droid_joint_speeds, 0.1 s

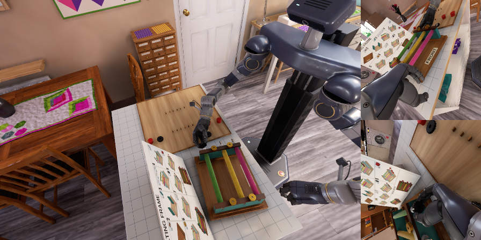R joints 56 33 -77 105 50 -48 118, 536 -32 946, 34 94 1, 61 -21 -77, 29, tips 14 24 124, 24 68 125, 6 68 125, -10 43 56, -22 42 51. L joints 92 68 -69 102 98 -88 -43, 384 362 962, 0 0 -100, -64 77 0, 32, tips 15 -23 124, 24 -70 125, 6 -70 125, -10 -40 66, -21 -39 59. Torso joints 539. Base. Camera 805 379 1715, -25 -60 -76, -87 49 -10

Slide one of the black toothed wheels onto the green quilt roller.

[-0.24, 0.01, 0.09, -0.06, -0.16, 0.03, 0.17, 0.85, 0.000, 0.000, 0.000, 0.000, 0.000, 0.000, 0.000, 0.000, 0.000, 0.000, 0.000, 0.000, 0.000, 0.000, 0.000, 0.00, 0.00, 0.00, 0.00, 0.00, 0.00, 0.00, 0.67, 0.000, 0.000, 0.000, 0.000, 0.000, 0.000, 0.000, 0.000, 0.000, 0.000, 0.000, 0.000, 0.000, 0.000, 0.000, 0.000, 0.000, 0.000, 0.00]
